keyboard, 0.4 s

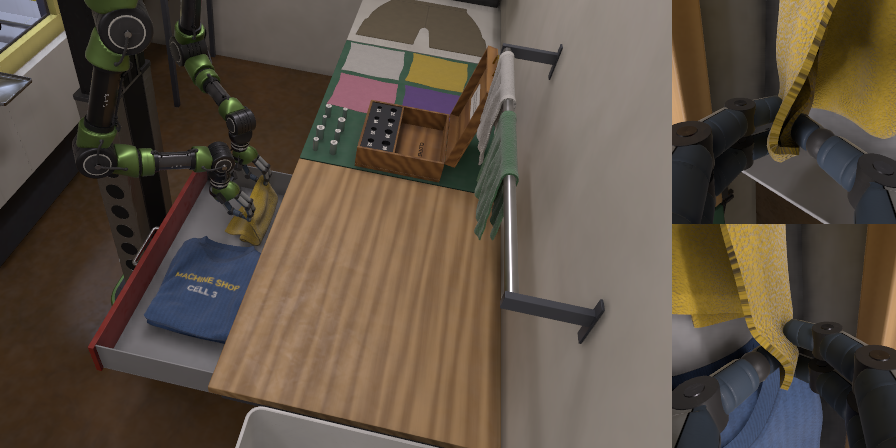R -171 1322 1312, 59 80 -9, 79 -59 -13, 0, tips 0 -5 146, 12 8 147, -12 5 147. L -134 1322 1487, 57 81 -15, -78 59 21, 0, tips 0 10 146, 12 -8 146, -12 -8 145. Base. Camera 2128, 6 71 70, 100 -9 0

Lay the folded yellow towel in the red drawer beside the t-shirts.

R> d5 r41 s2 l2 L> d5 r42 s2 k1 l2 x1
